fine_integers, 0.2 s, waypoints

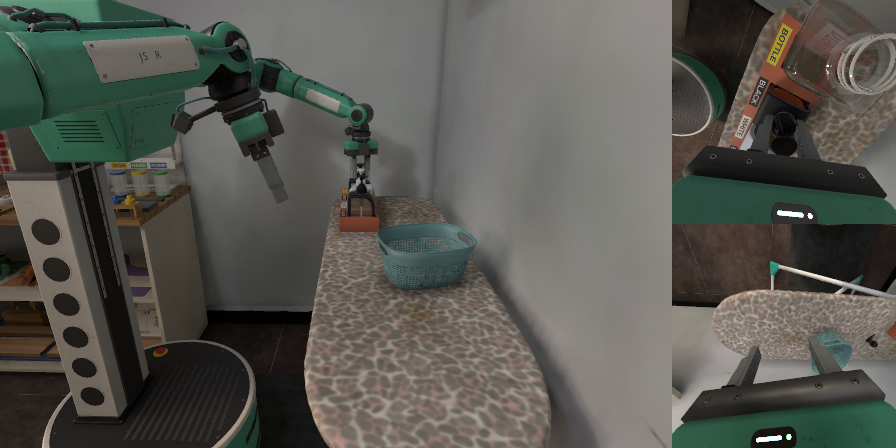R 461 -297 1005, 33 8 -94, -25 97 0, 71. L 614 477 842, 0 0 -100, 96 29 0, 32. Base. Camera 579 -910 1170, -4 94 -35, 100 4 -1
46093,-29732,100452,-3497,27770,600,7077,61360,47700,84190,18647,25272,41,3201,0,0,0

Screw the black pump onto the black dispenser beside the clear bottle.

46109,-29724,100465,-3495,27770,622,7077,61330,47674,84103,22374,22040,-112,2270,-4,8,3
